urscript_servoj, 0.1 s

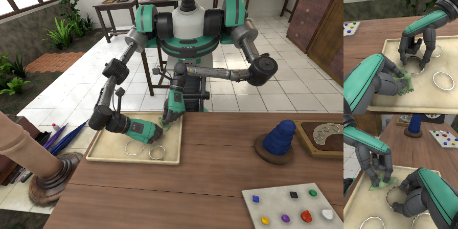R joints 76 26 -48 56 99 -98 -43, 559 -123 24, -49 10 -87, 21 98 -1, 19, tips 14 24 125, 15 73 126, 7 43 74, -10 40 66, -21 39 59. L joints 78 22 -82 114 22 -85 119, 502 -91 24, 18 -47 -86, -94 -35 0, 0, tips 14 -43 123, 16 -59 125, 7 -45 62, -10 -43 56, -22 -42 51. Torso joints 162. Base. Camera 951 39 515, -70 -14 -70, -11 99 -9
servoj([1.3222, 0.4460, -0.8383, 0.9718, 1.7328, -1.7044, -0.7524]) # right
rq_move(204) # right
set_thumb([0.014, 0.024, 0.125]) # right
set_index([0.015, 0.073, 0.126]) # right
set_middle([0.007, 0.043, 0.074]) # right
set_ring([-0.010, 0.040, 0.066]) # right
set_little([-0.021, 0.039, 0.059]) # right
servoj([1.3579, 0.3812, -1.4331, 1.9915, 0.3921, -1.4878, 2.0741]) # left
rq_move(255) # left
set_thumb([0.014, -0.043, 0.123]) # left
set_index([0.016, -0.059, 0.125]) # left
set_middle([0.007, -0.045, 0.062]) # left
set_ring([-0.010, -0.043, 0.056]) # left
set_little([-0.022, -0.042, 0.051]) # left
set_torso([0.162])
set_base([0.000, 0.000, 0.0000])

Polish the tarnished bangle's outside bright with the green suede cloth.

servoj([1.3306, 0.4432, -0.8377, 0.9674, 1.7290, -1.7112, -0.7439]) # right
rq_move(201) # right
set_thumb([0.014, 0.023, 0.125]) # right
set_index([0.014, 0.073, 0.126]) # right
set_middle([0.007, 0.043, 0.073]) # right
servoj([1.3593, 0.4128, -1.4285, 2.0010, 0.4077, -1.4436, 2.0377]) # left
set_thumb([0.016, -0.052, 0.120]) # left
set_index([0.017, -0.050, 0.122]) # left
set_ring([-0.011, -0.043, 0.056]) # left
set_little([-0.022, -0.042, 0.050]) # left
